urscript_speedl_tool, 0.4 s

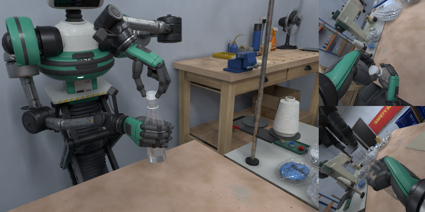R 17 307 645, 99 8 10, 11 -7 -99, 14, tips 17 35 121, 21 67 124, 4 61 122, -12 68 122, -27 89 109. L -28 196 637, 3 100 5, -98 2 21, 25, tips 16 -26 124, 23 -66 125, 6 -67 125, -10 -43 56, -22 -42 51. Camera 474, -1 35 94, 100 3 0

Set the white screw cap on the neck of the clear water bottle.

speedl(in_tool([0.000, 0.000, 0.000, 0.00, 0.00, 0.00]), a=5) # right
rq_move(255) # right
set_thumb([0.000, 0.000, 0.000]) # right
set_index([0.000, 0.000, 0.000]) # right
set_middle([0.000, 0.000, 0.000]) # right
set_ring([0.000, 0.000, 0.000]) # right
set_little([0.000, 0.000, 0.000]) # right
speedl(in_tool([0.006, 0.000, 0.040, -0.05, 0.00, 0.00]), a=5) # left
rq_move(228) # left
set_thumb([0.000, 0.003, 0.000]) # left
set_index([0.000, 0.000, 0.000]) # left
set_middle([0.000, 0.000, 0.000]) # left
set_ring([0.000, 0.000, 0.000]) # left
set_little([0.000, 0.000, 0.000]) # left
